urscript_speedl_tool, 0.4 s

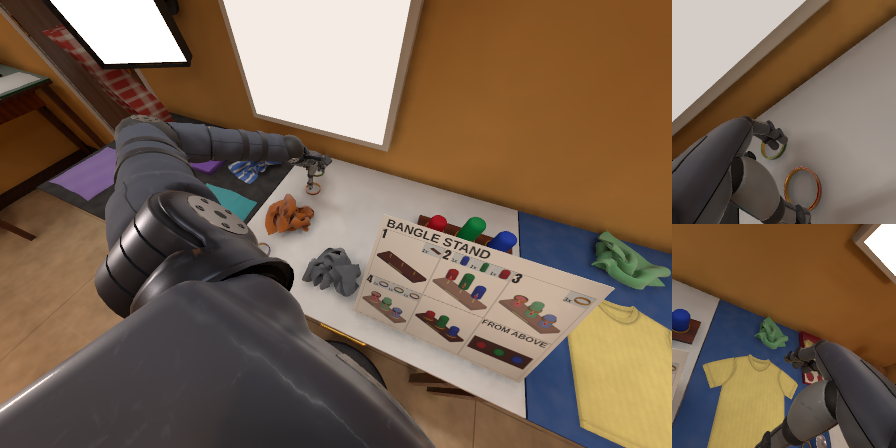R 565 251 5, 0 100 0, 71 0 71, 96, tips 15 -12 123, 21 106 124, 4 106 125, -13 107 122, -28 104 102. L -75 588 625, 0 100 1, -35 1 -94, 81, tips 15 2 125, 24 -94 126, 6 -95 126, -10 -40 66, -21 -39 59. Base. Head 45 55. Camera 1433, 0 82 57, 100 0 0

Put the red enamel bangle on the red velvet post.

speedl(in_tool([0.000, 0.000, 0.000, 0.00, 0.00, 0.00]), a=5) # right
rq_move(0) # right
set_thumb([0.000, 0.000, 0.000]) # right
set_index([0.000, 0.000, 0.000]) # right
set_middle([0.000, 0.000, 0.000]) # right
set_ring([0.000, 0.000, 0.000]) # right
set_little([0.000, 0.000, 0.000]) # right
speedl(in_tool([-0.035, -0.003, 0.010, -0.01, -0.01, -0.08]), a=5) # left
rq_move(40) # left
set_thumb([0.000, 0.000, 0.000]) # left
set_index([0.000, 0.000, 0.000]) # left
set_middle([0.000, 0.000, 0.000]) # left
set_ring([0.000, 0.000, 0.000]) # left
set_little([0.000, 0.000, 0.000]) # left
set_base([0.000, 0.000, 0.000])
set_head([0.00, 0.00])
